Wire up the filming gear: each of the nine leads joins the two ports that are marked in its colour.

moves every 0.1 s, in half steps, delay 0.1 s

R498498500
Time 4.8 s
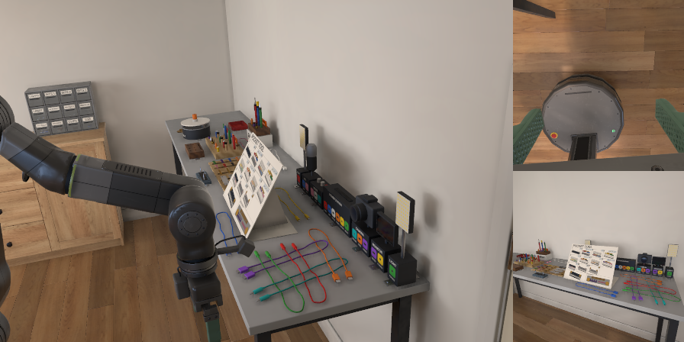C522 R466645420500600500534500406110e385543424

R498494500
R498480500e500482500
R498462500e500464500
R498452500e498454500
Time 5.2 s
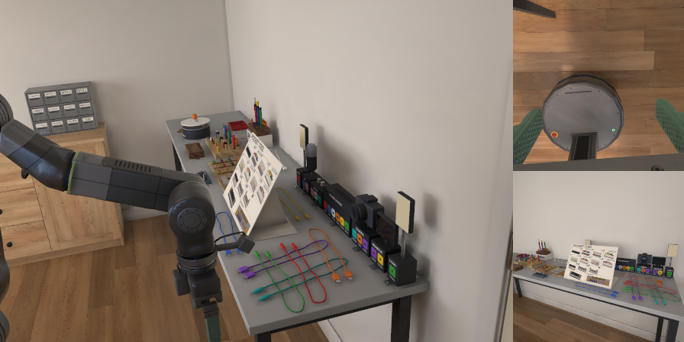C522 R466642420500600500534500406110e384541424

R498450500e498456500
R498454500e498458500
R498466500e502460502
R498482500e506472501
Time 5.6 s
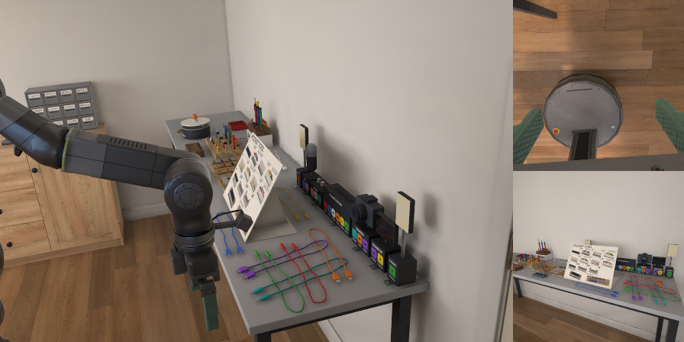C522 R466631420500600500534500406110e384532424

hold
hold
hold
hold
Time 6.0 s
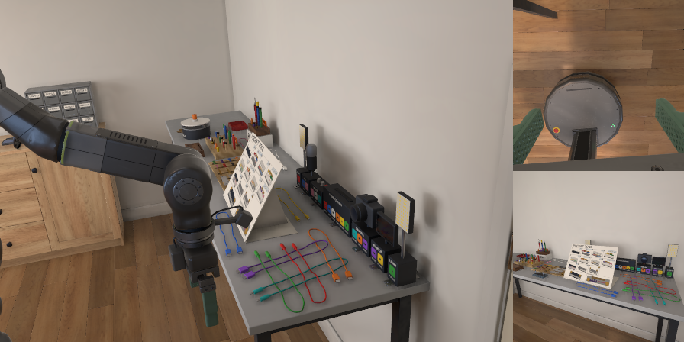C522 R466630420500600500534500406110e385528424

hold
B501502500
B504506500
B507512500
B511518500
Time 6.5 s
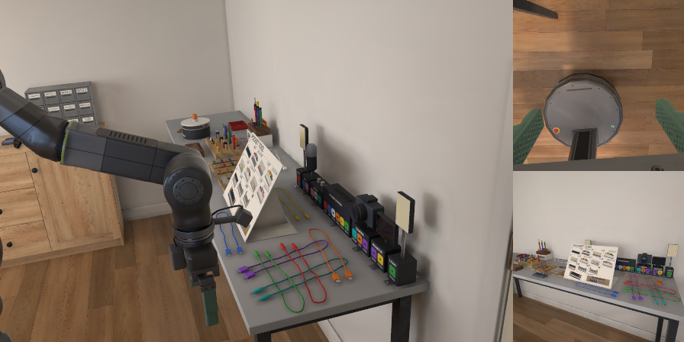C522 R466630421500600500534500406110e385528425

B514524500
R498500502 B517529499
B519534499
B522538499
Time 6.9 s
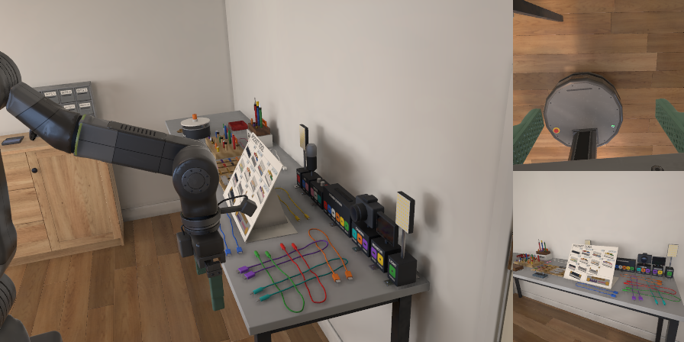C522 R469630432500600500534500406110e387528436

B525542500
B527546500
B529550500
B531554499
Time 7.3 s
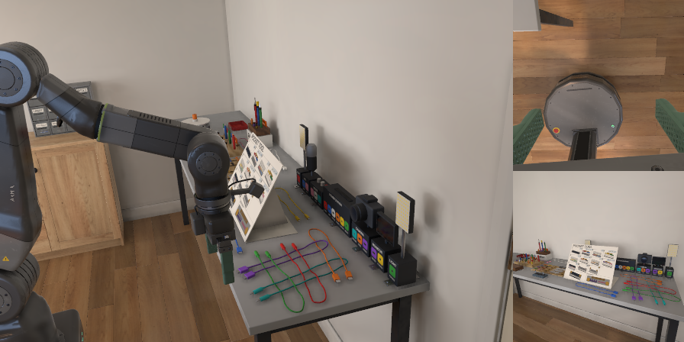C522 R472630452500600500533500406110e391528457

B533557499
B534559499
B535560499
B536562499
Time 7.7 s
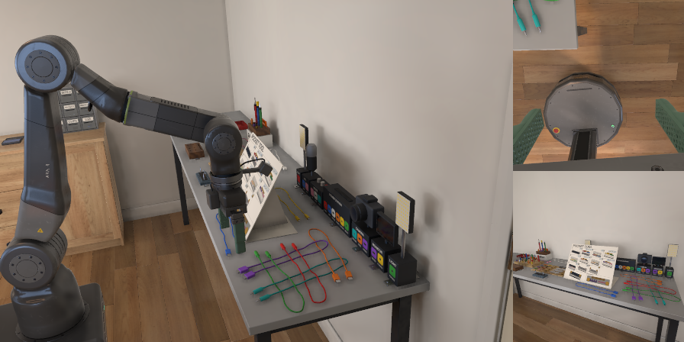C522 R478630479500600500533500406110e396528484

B537563499
B537564499
B537563499
B537563500
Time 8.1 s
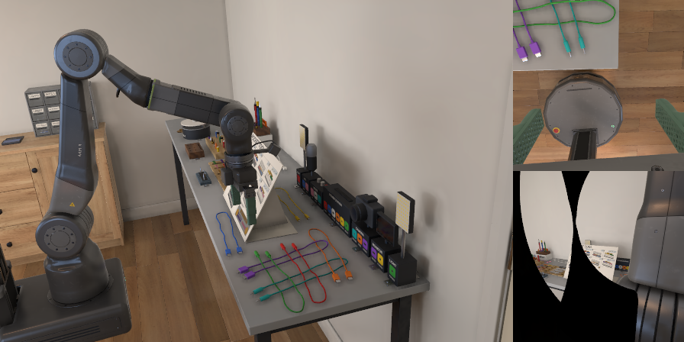C522 R484630510500600500533500406110e402528515

B537562500
B536561499
B534559499
B532556499
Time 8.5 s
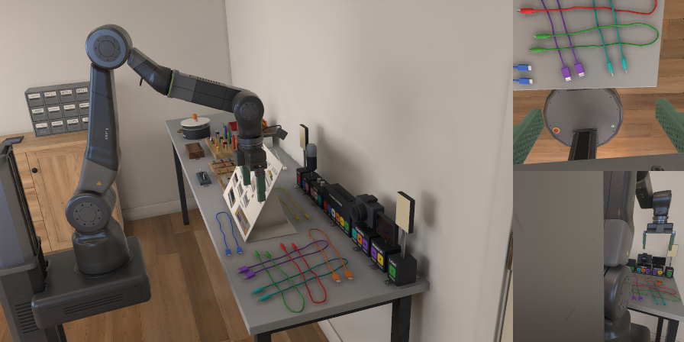C522 R490630541500600500533500405110e408528546

B531553499
B529550499
B527547500
B525542500
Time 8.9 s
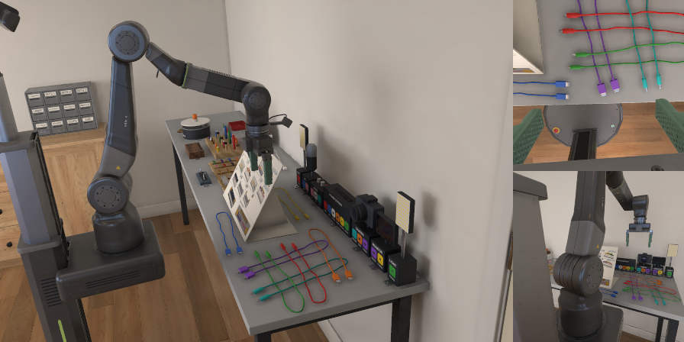C522 R495630567500600500532500405110e413528572

B522538499
B519533499
B517529500
B514523500
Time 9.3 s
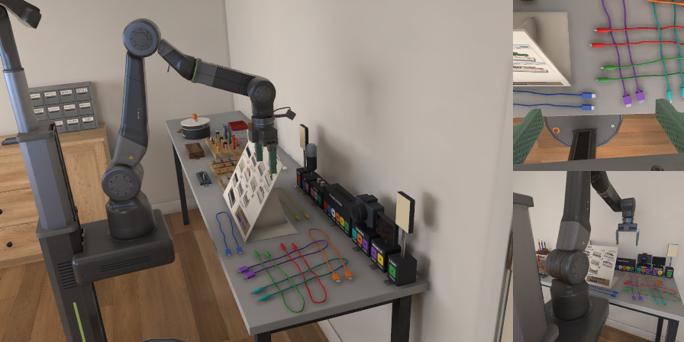C522 R499630586500600500532500405110e417528591

B510518500
B507512500
B504507500
hold
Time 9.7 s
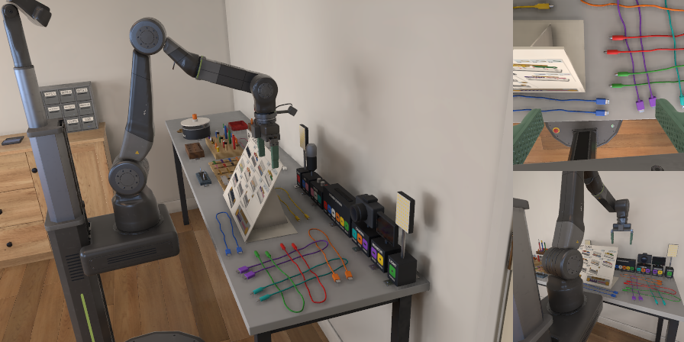C522 R500630595500600500532500405110e419528600

hold
hold
hold
hold
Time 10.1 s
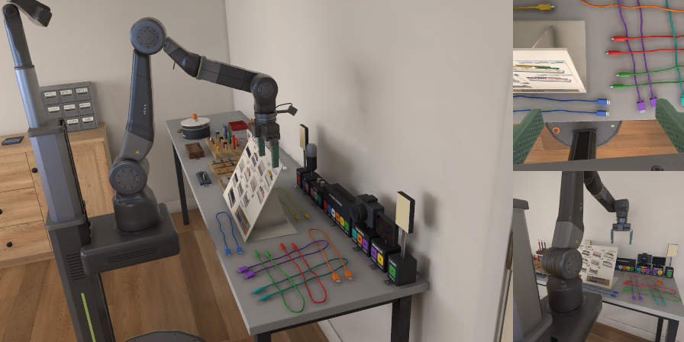C522 R501630595500600500532500405110e419528601

R510512490500512498460
R525530474501526496460
R544548456503540493460
R556560445500552492500
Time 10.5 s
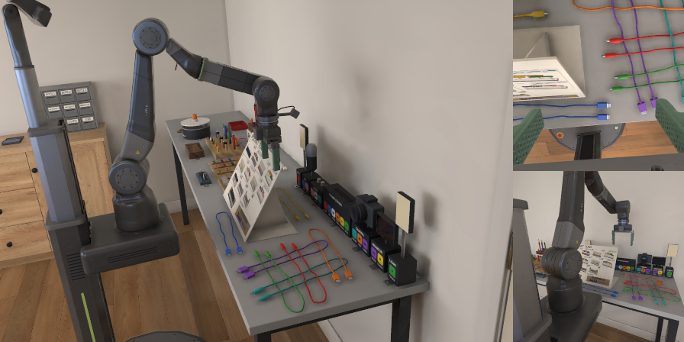C522 R503633593501600500524500403110e422529600

R563564440500556492460
R563562440500556490460
R562562438498558490460
R560562438496558491460
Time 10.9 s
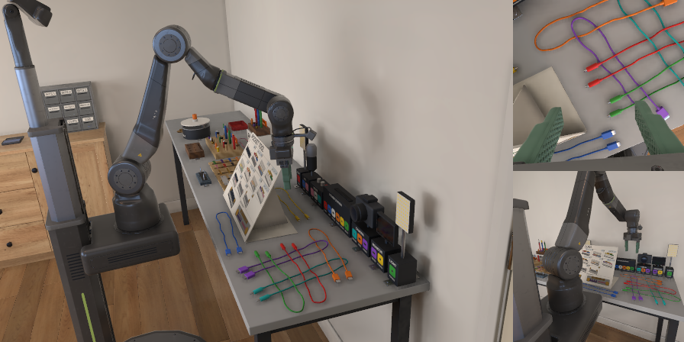C522 R516647580507600499484500401070e438536597

R558562438494558491460
R558560438494560491479
R558560438494560491500
R556560439492558491500
